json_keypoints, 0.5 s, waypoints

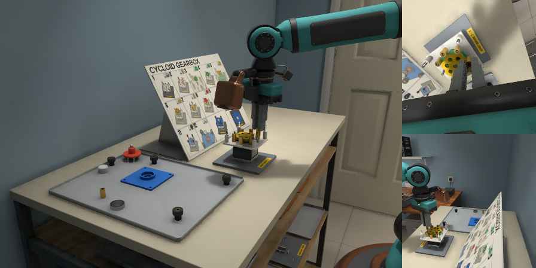R 468 298 115, 0 0 -100, -99 17 0, 10. Base. Camera -6 1088 399, 62 -72 -32, -76 -65 0
{"arm": {"points": [467.9, 298.1, 235.5, 483.2, 295.5, 115.5, 453.2, 300.6, 115.4]}, "base": [0.0, 0.0, 0.000]}

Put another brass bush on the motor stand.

{"arm": {"points": [467.7, 297.8, 214.4, 477.9, 296.1, 94.4, 458.1, 299.5, 94.4]}}
